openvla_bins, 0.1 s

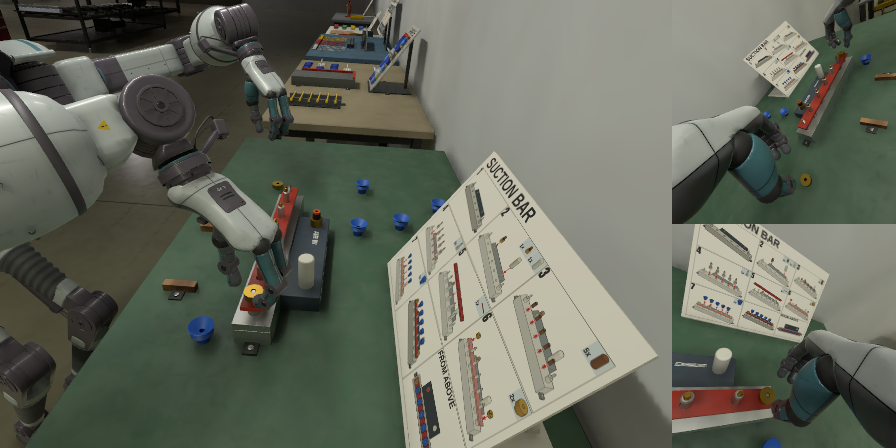R -125 86 548, -6 84 54, 84 33 -42, 38, tips 21 29 153, 34 87 155, 9 87 154. L -174 -241 958, -6 83 55, -78 -38 49, 37, tips 21 -29 153, 34 -87 155, 9 -87 154. Base. Camera 497, 5 -84 -54

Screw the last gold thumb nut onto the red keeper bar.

129 126 113 128 123 125 81 128 128 128 128 128 128 128 128 128 129 134 132 128 115 119 95 128 128 128 128 128 128 128 128 128 128 128 128
